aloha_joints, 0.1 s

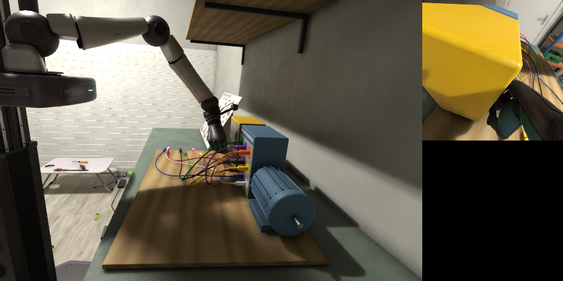R joints -34 79 -1 57 137 -59 -22, 628 232 856, 31 7 -95, 3 -100 -7, 0, tips 16 38 106, 18 57 109, 7 45 62, -10 44 55, -22 42 50. Torso joints 829. Base. Camera 557 -652 1154, 1 97 -26, 100 1 6
[-0.601, 1.387, -0.013, 0.989, 2.383, -1.022, -0.388, 0.00, 0.016, 0.038, 0.106, 0.018, 0.057, 0.109, 0.007, 0.045, 0.062, -0.010, 0.044, 0.055, -0.022, 0.042, 0.050, 0.829, 0.000, 0.000, 0.000]

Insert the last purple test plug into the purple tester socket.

[-0.592, 1.397, -0.010, 0.959, 2.383, -1.031, -0.404, 0.00, 0.023, 0.065, 0.083, 0.026, 0.028, 0.084, 0.007, 0.045, 0.062, -0.010, 0.044, 0.055, -0.021, 0.042, 0.051, 0.829, 0.000, 0.000, 0.000]
